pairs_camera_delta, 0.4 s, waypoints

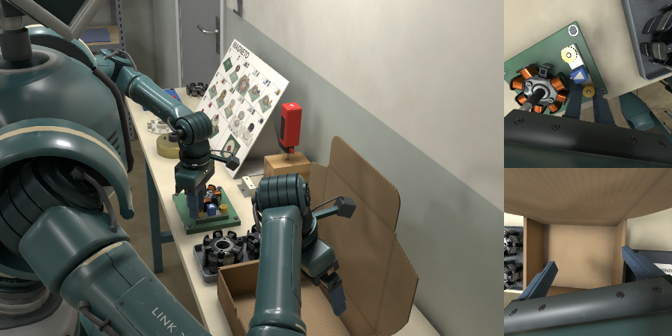R 100 188 837, 28 71 64, 56 42 -71, 110. L -128 97 1195, -3 87 49, -33 46 -83, 19. Base. Camera 720, 3 -87 -49

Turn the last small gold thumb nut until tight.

R: position x=+0 y=+0 z=+0 rotation rx=+0.0 ry=-0.3 rz=-0.3 | L: position x=+0 y=+1 z=-2 rotation rx=+1.0 ry=-27.3 rz=-15.3 grip=+15 | base forward=+0 left=+0 turn_left=+0.0
